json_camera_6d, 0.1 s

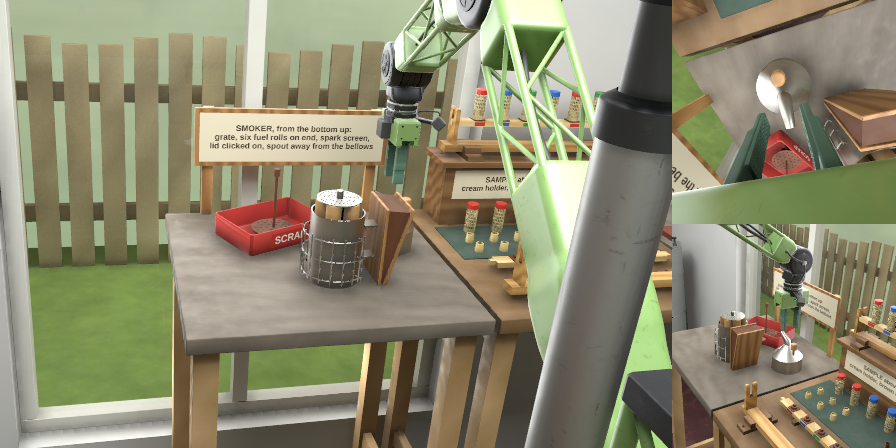R 121 -94 1622, -9 92 38, 25 39 -88, 40. Base. Camera 681, 9 -92 -39
{"arm": {"position": [0.121, -0.094, 1.622], "rotation": [0.963, -0.021, 0.268, 0.254, 0.393, -0.884], "gripper": 0.040}, "base": [0.000, 0.000, 0.000]}

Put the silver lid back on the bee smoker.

{"arm": {"position": [0.120, -0.091, 1.624], "rotation": [0.963, -0.022, 0.268, 0.254, 0.395, -0.883], "gripper": 0.040}, "base": [0.000, 0.000, 0.000]}
